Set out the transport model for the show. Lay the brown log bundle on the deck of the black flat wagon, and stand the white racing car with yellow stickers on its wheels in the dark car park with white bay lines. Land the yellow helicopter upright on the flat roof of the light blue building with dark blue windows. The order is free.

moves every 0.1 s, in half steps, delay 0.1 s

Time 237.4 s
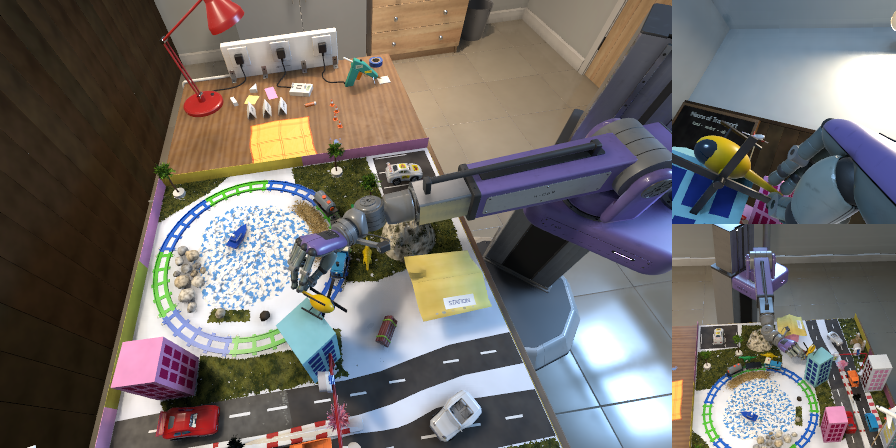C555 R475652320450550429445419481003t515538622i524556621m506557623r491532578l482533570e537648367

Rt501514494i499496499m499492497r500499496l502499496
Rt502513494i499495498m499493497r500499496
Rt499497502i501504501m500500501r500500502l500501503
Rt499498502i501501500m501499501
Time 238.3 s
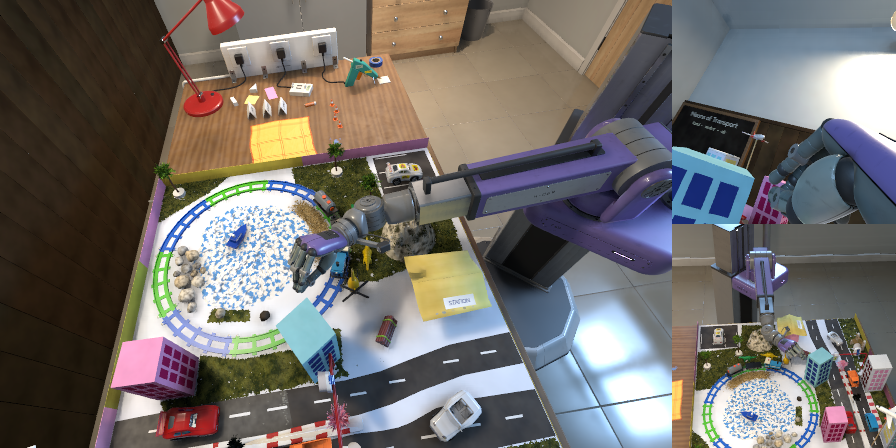C555 R475652320450550429445419481000t515543622i524558622m507553623r491531579l482532570e537648367

R508482509500494496500t500491500i500503501m500508500
R513470518500490488500t499488500i500507501m500511500
R521472529501484481500t500488500i500510501m499511500
R528484533503478477500t500488500i500510501m499511500
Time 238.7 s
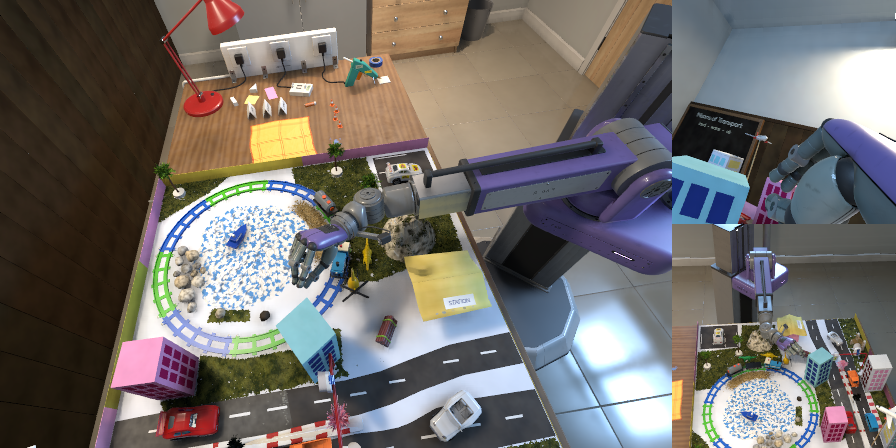C555 R477649323458554427441423477016t515532622i524564623m507563623r491531579l482532570e537643371

R532496532508474473500t500488500i500510500m500511500
R535504529509474472500t500488500i500510500m500511500
R533510522513474470500t500488500i500511499m500511500
R534514515514474472500t500488500i500512499m500511500
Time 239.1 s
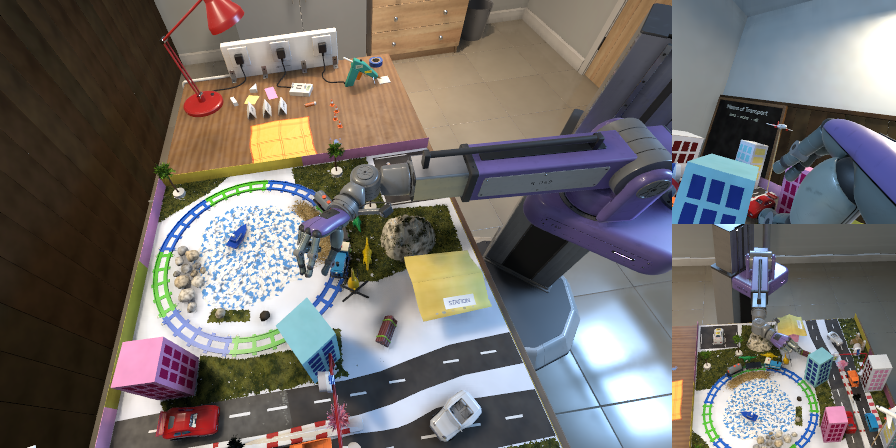C555 R484650328481563425433436463044t515518622i524576624m506577623r491531579l482532570e535637379

R534518508516474472500t500488500i500512499m500511500
R535520501520474475500t500489500i500512499m500512500
R536524491523474475500t500489500i500511499m500512500
R537528484525472479500t500491500i500509499m500509500
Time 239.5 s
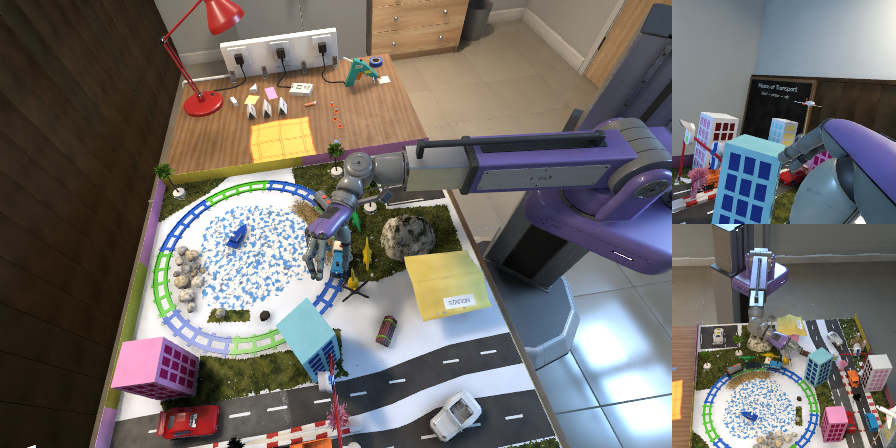C555 R492654329505573432431454445073t515504622i524591622m506592623r491531579l482532570e531632381

R537532477527474482500
R537534472529474486500
R540538466530474488500
R544544459532474491500
